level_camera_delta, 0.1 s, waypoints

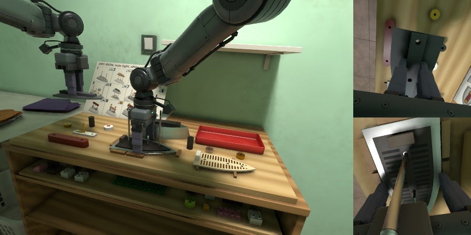R -90 280 561, 0 100 0, 23 0 97, 93. L -341 137 639, 0 100 0, 23 0 97, 22. Base. Camera 321, 2 31 95, 100 -7 0

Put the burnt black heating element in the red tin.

R500499500500499500460 L500498500501500501478 B500500500
